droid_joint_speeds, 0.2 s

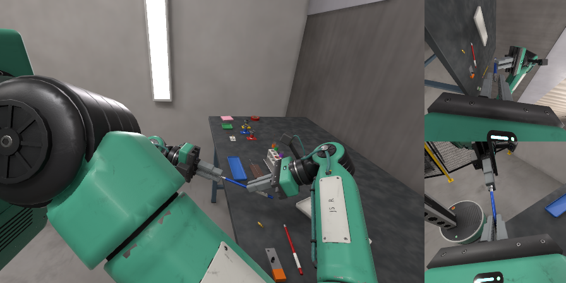R joints -26 48 43 108 -70 98 -76, 360 -494 156, 22 77 -60, 97 -25 3, 7. L joints 43 -10 -71 81 -92 36 35, 386 -393 164, -24 -95 -18, -13 -15 98, 14. Torso joints 658. Camera -98 -409 517, 89 7 -45, 10 -99 5

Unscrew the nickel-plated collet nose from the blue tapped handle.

[0.00, 0.00, 0.00, 0.00, 0.00, 0.00, 0.00, 1.00, 0.04, 0.01, -0.03, 0.00, 0.04, -0.03, -2.09, 0.88, 0.000]
